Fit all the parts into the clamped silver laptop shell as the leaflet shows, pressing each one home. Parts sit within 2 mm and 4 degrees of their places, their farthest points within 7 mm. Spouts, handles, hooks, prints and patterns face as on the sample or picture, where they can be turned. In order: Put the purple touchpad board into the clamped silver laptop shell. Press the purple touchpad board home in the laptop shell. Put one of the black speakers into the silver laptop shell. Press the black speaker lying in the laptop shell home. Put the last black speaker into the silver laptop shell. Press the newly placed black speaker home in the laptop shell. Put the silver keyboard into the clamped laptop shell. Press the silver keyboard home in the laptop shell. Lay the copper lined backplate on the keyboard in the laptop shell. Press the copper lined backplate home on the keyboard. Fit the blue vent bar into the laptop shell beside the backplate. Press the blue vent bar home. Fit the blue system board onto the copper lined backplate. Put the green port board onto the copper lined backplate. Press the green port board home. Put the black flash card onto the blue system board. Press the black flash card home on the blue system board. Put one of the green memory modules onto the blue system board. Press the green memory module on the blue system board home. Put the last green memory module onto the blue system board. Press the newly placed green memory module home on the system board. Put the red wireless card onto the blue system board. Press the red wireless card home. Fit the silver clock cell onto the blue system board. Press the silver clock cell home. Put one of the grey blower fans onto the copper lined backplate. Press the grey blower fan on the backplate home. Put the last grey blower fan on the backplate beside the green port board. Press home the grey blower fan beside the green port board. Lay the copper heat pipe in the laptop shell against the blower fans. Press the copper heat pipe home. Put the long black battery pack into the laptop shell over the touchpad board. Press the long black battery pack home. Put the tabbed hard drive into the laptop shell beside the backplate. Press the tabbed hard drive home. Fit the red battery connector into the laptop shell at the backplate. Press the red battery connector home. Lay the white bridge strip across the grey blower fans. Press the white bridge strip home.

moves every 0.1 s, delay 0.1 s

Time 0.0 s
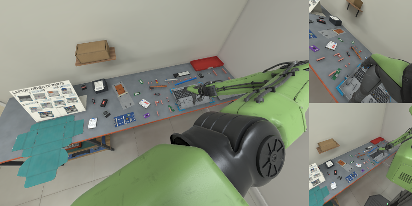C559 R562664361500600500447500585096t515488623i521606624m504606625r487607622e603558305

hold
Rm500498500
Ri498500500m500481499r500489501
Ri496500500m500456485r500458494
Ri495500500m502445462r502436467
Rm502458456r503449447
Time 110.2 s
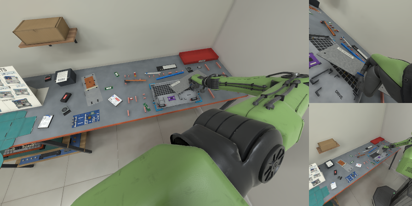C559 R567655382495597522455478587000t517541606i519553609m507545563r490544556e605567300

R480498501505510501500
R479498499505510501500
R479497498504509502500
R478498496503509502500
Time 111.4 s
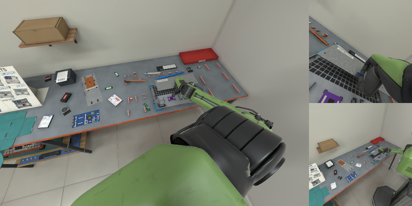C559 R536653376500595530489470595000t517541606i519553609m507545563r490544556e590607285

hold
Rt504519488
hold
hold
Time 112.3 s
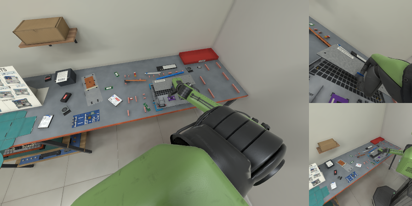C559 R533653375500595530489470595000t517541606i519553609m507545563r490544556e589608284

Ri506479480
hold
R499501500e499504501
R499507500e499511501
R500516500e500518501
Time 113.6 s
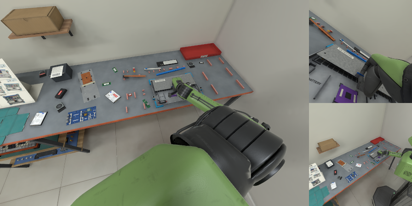C559 R533652375500595530489470595000t517541606i519553609m507545563r490544556e589607285

R500499500500501499500
R500499501
R499498502
R499498503501500499500
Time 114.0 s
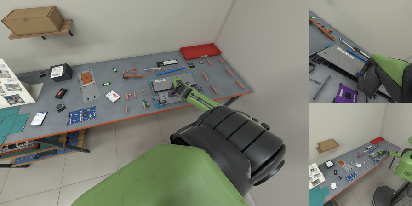C559 R533653375501595530490471595000t517541606i519553609m507545563r490544556e588608285

hold
hold
Rt504519489i506479479
hold
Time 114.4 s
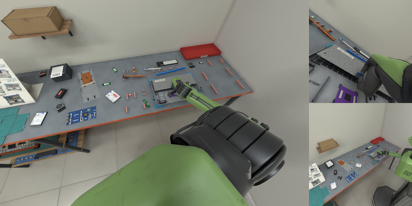C559 R533653376502595530489471595000t517541606i519553609m507545563r490544556e588609285

hold
R500499501
R500499501501499500500
hold
hold
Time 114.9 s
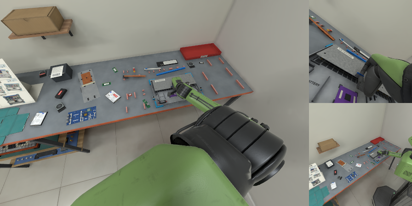C559 R533653376501595530489470595000t517541606i519553609m507545563r490544556e588609285

hold
R501498500500501499500
hold
hold
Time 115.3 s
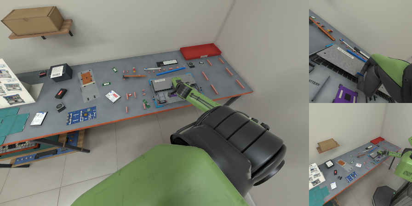C559 R533653376502595530489471595000t517541606i519553609m507545563r490544556e588609285

hold
hold
R500499501
R500503501e500503500
R500508501e500509500
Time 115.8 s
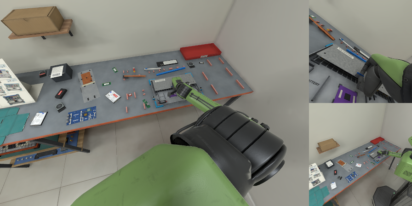C559 R533653376502595530489471595000t517541606i519553609m507545563r490544556e587609285

R500511500e501512500
R500508500
hold
R500499500
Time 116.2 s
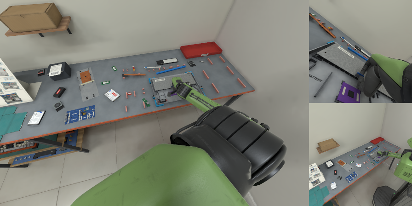C559 R533653376502595530489471595000t517541606i519553609m507545563r490544556e588609285

hold
hold
hold
R500497500
R500496500
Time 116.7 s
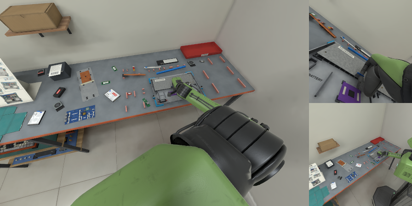C559 R533653376502595530489471595000t517541607i519553609m507545563r490544556e587609285

R500496500t504518490i506479478
hold
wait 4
R500499500
R500500500
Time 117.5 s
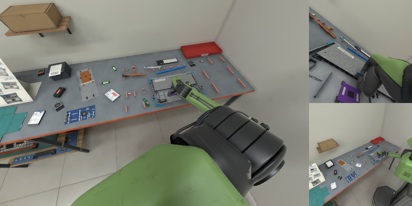C559 R533652376502595530489471595000t517541607i519553609m507545563r490544556e588609285

R500501500
hold
hold
hold
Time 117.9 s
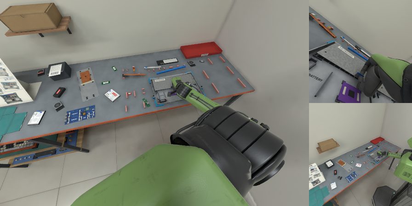C559 R533653376502595530489471595000t517541607i519553609m507545563r490544556e587609285

R500499500t503516492i505481483
Rt501507497i502491493
Rt500499500i500501500
Rt500498500i500502500
Rt500496500i499503500
Rt500495500i499503499
Rt500494500i499507499m500499504r500498504
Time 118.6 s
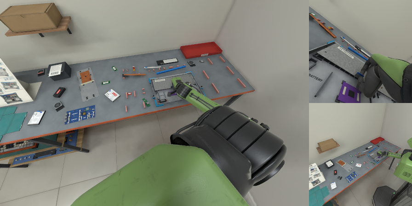C559 R533653376502595530489471595000t517537607i518556609m507545563r490544556e587609285

Rt500496500i499505499m500499507r500497506
Ri500503500m500498507r500497507
Rm500500506r500499505
Rm500500502r500500504
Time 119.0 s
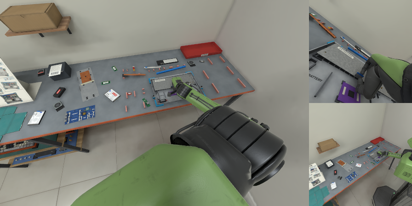C559 R533653376502595530489471595003t517534607i518561608m507543571r490540563e587609285

Rm500501503
hold
hold
Rm500500501
hold
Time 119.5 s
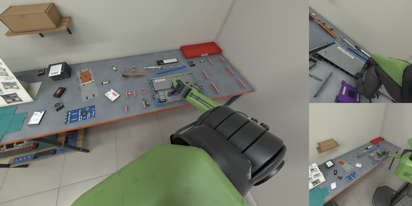C559 R533653376502595530489471595004t517533607i518561608m507543574r490541566e587609285

R499500500
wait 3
R500499499
R500493499e501492500
R500484499e501484500
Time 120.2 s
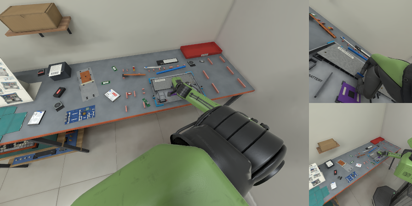C559 R533653376502595530489471595004t517533607i518561608m507543574r490541566e588608285

R499478500e501479500
R499479500e500479500
R500486500e499484499
Re499492499
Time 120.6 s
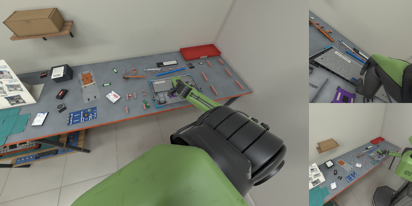C559 R533652376502595530489470595004t517533607i518561608m507543574r490541566e588608285

hold
hold
hold
hold
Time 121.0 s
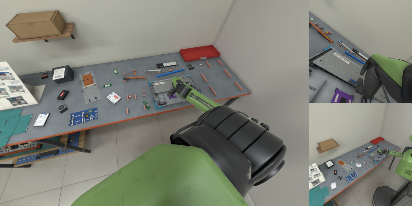C559 R533652376502595530489470595004t517533607i518561608m507543574r490541566e588609285

Rt502501500i499501501m500500501
Rt519510502i498517508m499500512r500499504
Rt539526497i499542510m497520541r499503527
Rt544542485i505565497m495569548r496539552
Rt528551472i509562482m499602519r493592536
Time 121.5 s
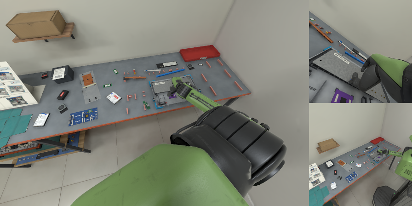C559 R533652376502595530489470595013t555555606i517603619m504563616r489544595e588609285

Rt501549468i509540479m501585491r494599504
Rt489533477i506517487r496567479
Rt492513490i502501499m501510492r499524482
Rt496497504i495482516m499486509r500501499
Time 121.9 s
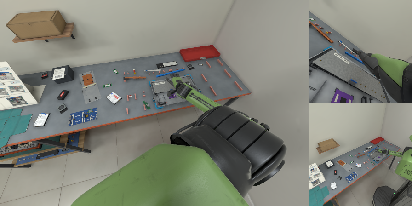C559 R533652376502595530489470595027t559603574i526643598m504647608r483642601e588609285

Rt496482512i490451529m499441517r502462520
Rt487468513i491423524m501406490r505414509
Rt476458506i497425510m502417457r507407472
Rt471458497m500456452r505438448
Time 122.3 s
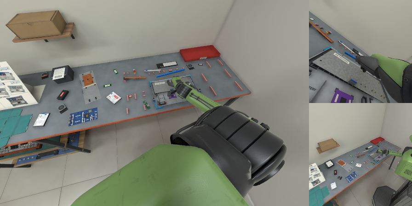C559 R533652376502595530489470595000t544574587i517566629m506556605r487561609e588609285

Rt477471494i501484497r503479462
Rt487486497i500495498m501498493
Rt494496497m501499497r500500494
R498500502500501500500t499499499
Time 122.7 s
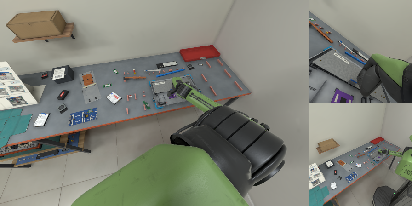C559 R533652376502595530489470595000t523546583i518549625m506544576r490540571e588609285

R495501506499503501500t498498498m500500498
R489502509497507501500
R481503511494509501500
R472502511492509502500
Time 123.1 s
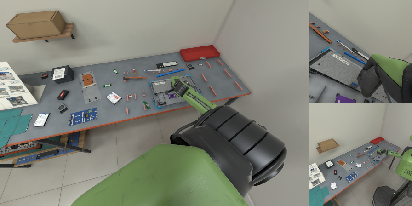C559 R529653379503597526497474597000t521544581i517548624m506543574r490540566e578615287

R464501510490507503500
R461499507489505503500
R465497504491503503500
R474497501493501502500
